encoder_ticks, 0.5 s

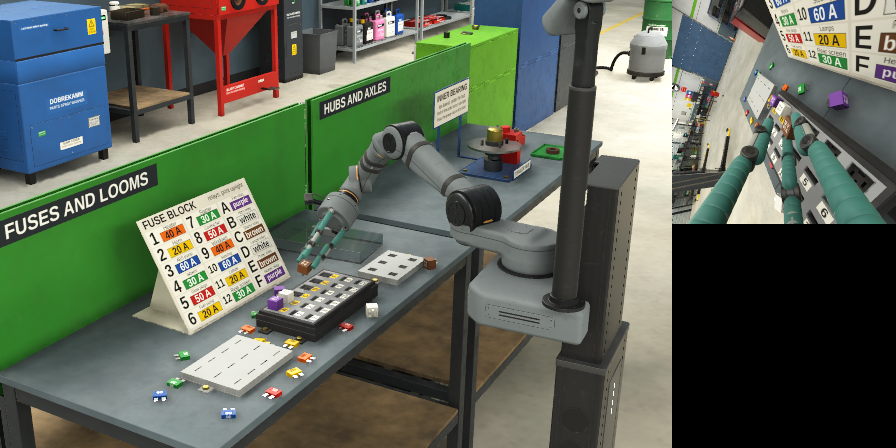R joints 10 17 61 77 25 98 27, 639 19 941, 9 87 -49, 93 -25 -27, 32. Torso joints 751. Base. Camera -466 2002 1875, 43 -83 -35, -89 -46 0
2164,2247,2743,2925,2333,3159,2356,32,751,0,0,2048

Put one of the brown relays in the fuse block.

2162,2207,2862,2860,2371,3241,2402,0,751,0,0,2048
